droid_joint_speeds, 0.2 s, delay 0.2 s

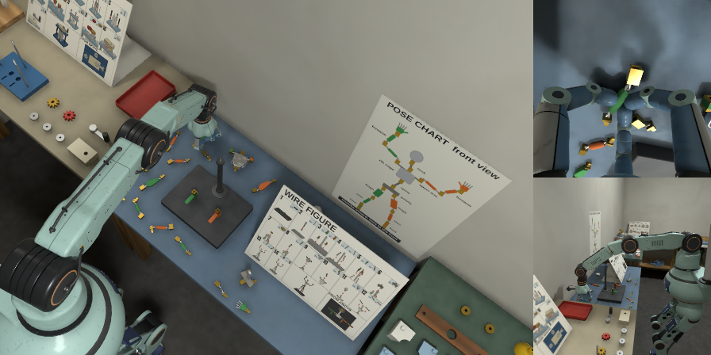R joints -9 82 39 -2 52 115, 641 106 668, 0 -1 -100, -25 -97 0, 8, tips 0 -15 131, 8 7 130, -7 8 130. Torso joints 285. Base. Camera -41 -463 2192, 41 18 -89, 57 -82 9

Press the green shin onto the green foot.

[0.00, -0.07, 0.07, 0.00, 0.00, 0.00, 1.00, 0.000, 0.000, 0.000, 0.000, 0.000, 0.000, 0.000, 0.000, 0.000, 0.000, 0.000, 0.000, 0.00]
